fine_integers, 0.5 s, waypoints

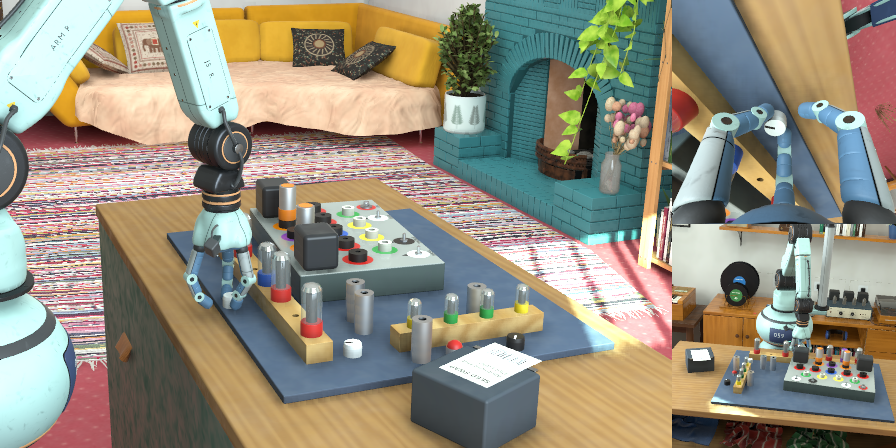R 353 109 29, 1 0 -100, -56 83 0, 31, tips 0 -22 148, 23 14 146, -18 11 147. Base. Camera -61 -1370 646, 36 88 -31, 93 -37 1
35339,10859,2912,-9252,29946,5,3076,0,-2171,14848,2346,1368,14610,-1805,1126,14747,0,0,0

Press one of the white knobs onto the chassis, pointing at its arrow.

35330,10861,3094,-9249,29958,21,1576,0,-1704,14712,2383,1376,14621,-1183,266,14400,-11,19,-5
